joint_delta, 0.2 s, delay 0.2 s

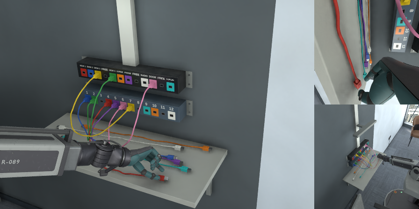R joints 20 64 27 -81 -14 30, 615 -283 33, 15 -75 -65, 99 12 9, 9, tips 15 28 122, 15 68 122, 6 37 87, -8 32 79, -18 32 70. Torso joints 688. Base. Camera -254 -810 820, 76 45 -46, 49 -87 -5

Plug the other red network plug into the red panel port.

R492479507393493605499t500500500i500500500m500500500r500500500l500500500
